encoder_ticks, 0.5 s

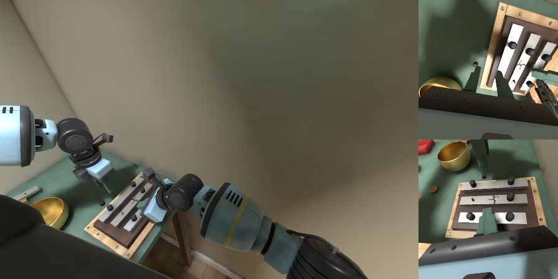R joints 64 -15 -79 69 63 -47 -21, 338 321 913, -6 76 -64, 100 8 0, 0. L joints -18 105 8 117 91 -63 24, 343 452 949, 0 0 -100, -13 -99 0, 34. Torso joints 494. Base. Camera 124 26 1428, 73 24 -64, 32 -95 0
2777,1874,1150,2838,2763,1518,1807,0,1839,3239,2144,3380,3082,1331,2325,34,494,0,0,2048

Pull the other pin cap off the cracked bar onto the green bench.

2776,1867,1141,2815,2761,1509,1805,0,1621,3454,2312,3370,3150,1454,2472,34,492,0,0,2048
